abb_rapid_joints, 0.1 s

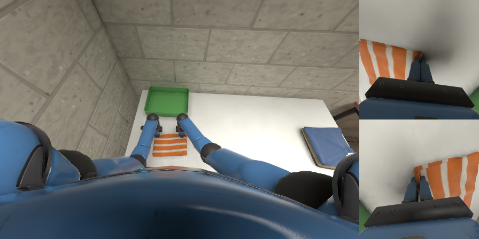R joints -31 23 46 3 -76 -63, 448 18 15, -12 -1 -99, -99 -5 12, 11. L joints -1 7 70 1 -84 -86, 431 207 14, -12 -1 -99, 99 5 -13, 6. Torso joints 837. Base. Head 5 62. Camera 93 5 944, 47 4 -88, 9 -100 0
T_ROB_R: MoveAbsJ [-30.7,23.3,46.1,3.4,-75.7,-63.3], vmax, fine, tool0;
T_ROB_R: g_MoveTo 11.4;
T_ROB_L: MoveAbsJ [-0.9,6.8,69.8,0.7,-83.7,-86.4], vmax, fine, tool0;
T_ROB_L: g_MoveTo 5.5;
Set_torso [837.4];
Set_base [0.0,0.0,0.0];
Set_head [4.9,62.0];

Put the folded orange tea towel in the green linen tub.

T_ROB_R: MoveAbsJ [-31.0,20.3,52.5,2.6,-77.5,-62.6], vmax, fine, tool0;
T_ROB_R: g_MoveTo 5.7;
T_ROB_L: MoveAbsJ [-1.4,4.7,74.2,0.1,-84.3,-85.8], vmax, fine, tool0;
T_ROB_L: g_MoveTo 4.7;
Set_base [0.1,0.0,0.0];
